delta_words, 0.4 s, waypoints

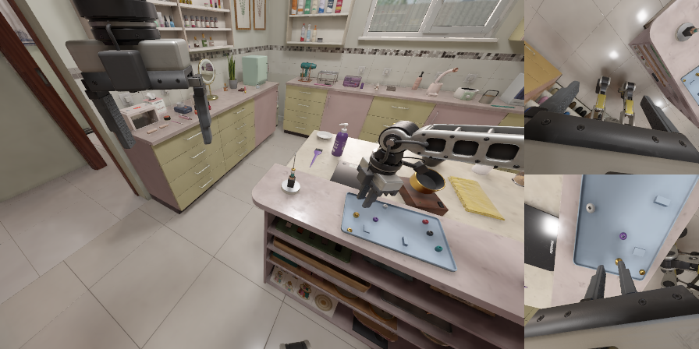R 307 393 358, 0 100 1, 6 1 -100, 23. L -148 128 249, 0 100 0, 99 0 11, 110. Base. Camera 1194, 0 64 77, 100 0 0

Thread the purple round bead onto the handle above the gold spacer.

R right 41 down 19 near 29 cw 3 L right 0 B500500500
